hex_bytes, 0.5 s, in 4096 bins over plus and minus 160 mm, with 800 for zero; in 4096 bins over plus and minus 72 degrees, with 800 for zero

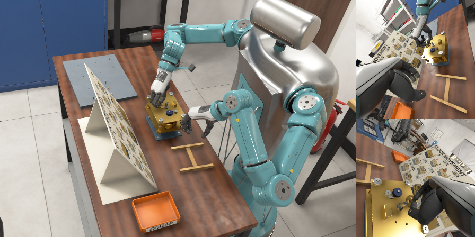R 37 920 1050, -2 100 -9, -46 -9 -88, 0, tips 18 35 107, 19 56 108, 6 44 67. L 168 861 865, 0 100 0, 92 0 -39, 36, tips 15 -21 124, 24 -72 125, 6 -72 125. Base. Camera 1892, 8 68 73, 99 -12 0

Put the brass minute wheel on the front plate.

8007F1819800800800FFF8008008008008008008008008008008008008008008009E7800800800800800800800800800800800800
